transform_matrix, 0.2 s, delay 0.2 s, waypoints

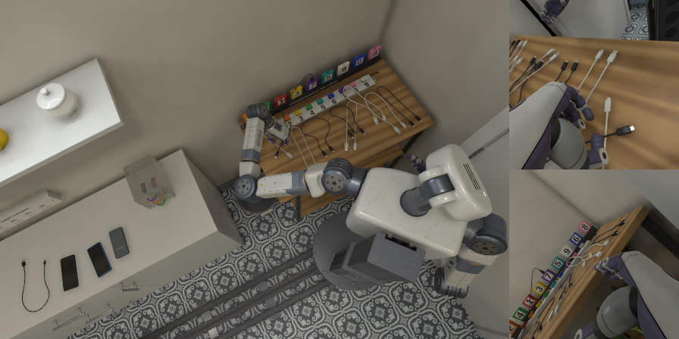R 346 -30 841, -3 100 2, 100 3 1, 96, tips 15 -12 123, 21 106 124, 4 106 125, -13 107 122, -28 104 102. L 221 527 892, -16 8 -98, -21 97 11, 10, tips 17 -29 107, 17 -65 108, 7 -43 74, -9 -40 66, -22 -39 59. Base. Camera -270 212 2256, 23 25 -94, 42 -90 -13
right matrix: -0.013 0.999 -0.035 0.346 -0.022 0.034 0.999 -0.030 1.000 0.014 0.022 0.841; gripper: 0.096; thumb: 0.015 -0.012 0.123; index: 0.021 0.106 0.124; middle: 0.004 0.106 0.125; ring: -0.013 0.107 0.122; little: -0.028 0.104 0.102
left matrix: -0.966 -0.206 -0.158 0.221 -0.220 0.972 0.083 0.527 0.137 0.115 -0.984 0.892; gripper: 0.010; thumb: 0.017 -0.029 0.107; index: 0.017 -0.065 0.108; middle: 0.007 -0.043 0.074; ring: -0.009 -0.040 0.066; little: -0.022 -0.039 0.059
base: 0.000 0.000 0.000

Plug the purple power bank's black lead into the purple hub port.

right matrix: -0.023 0.999 -0.042 0.346 -0.017 0.041 0.999 -0.030 1.000 0.023 0.016 0.842
left matrix: -0.900 -0.048 -0.434 0.214 -0.046 0.999 -0.015 0.529 0.434 0.006 -0.901 0.839; little: -0.021 -0.039 0.058
base: 0.000 0.000 -0.001
